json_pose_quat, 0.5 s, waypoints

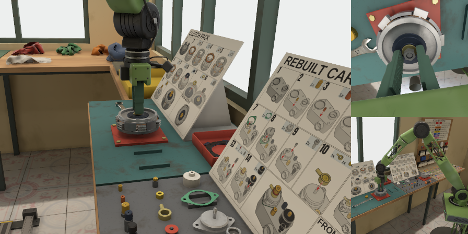R 809 81 873, 0 -1 -100, -61 -79 0, 25. Base. Camera 185 -480 1154, 77 54 -33, 58 -81 4
{"arm": {"position": [0.809, 0.081, 0.873], "rotation": [0.003, 0.947, -0.320, 0.003], "gripper": 0.025}, "base": [0.000, 0.000, 0.000]}

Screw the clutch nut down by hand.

{"arm": {"position": [0.809, 0.080, 0.873], "rotation": [0.003, 0.948, -0.318, 0.003], "gripper": 0.001}, "base": [0.000, 0.000, 0.001]}
